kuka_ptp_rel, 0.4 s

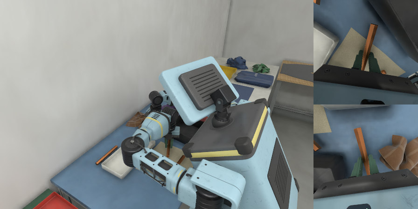R joints 122 36 -90 89 91 -90 -47, 568 -194 29, 0 1 -100, 99 17 0, 18. L joints 120 -1 -88 94 89 -92 31, 411 -89 26, 0 0 -100, -90 -45 0, 18. Torso joints 356. Base. Camera -28 707 821, 47 -72 -50, -84 -54 -1

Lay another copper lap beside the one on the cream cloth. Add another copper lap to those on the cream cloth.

R: PTP_REL {A1 1.97, A2 0.13, A3 1.33, A4 0.17, A5 1.60, A6 -2.51, A7 0.41}
R: GRIP(12.2)
L: PTP_REL {A1 0.66, A2 6.89, A3 0.41, A4 12.40, A5 1.20, A6 -0.56, A7 -6.34}
L: GRIP(12.2)
